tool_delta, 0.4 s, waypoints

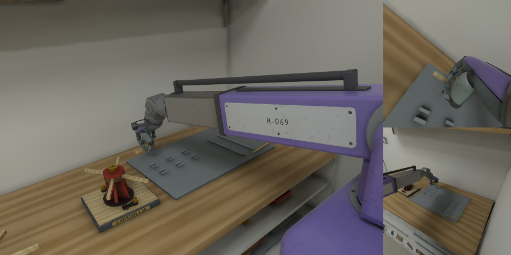R -206 455 929, 0 100 0, -60 0 80, 0, tips 17 38 103, 19 57 103, 7 32 71, -8 28 65, -17 31 57. Base. Camera 498, -3 37 93, 100 7 0

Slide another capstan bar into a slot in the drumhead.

R601450448500500499500t500503498i500496498m500500500r500500499l500500501 B500500500
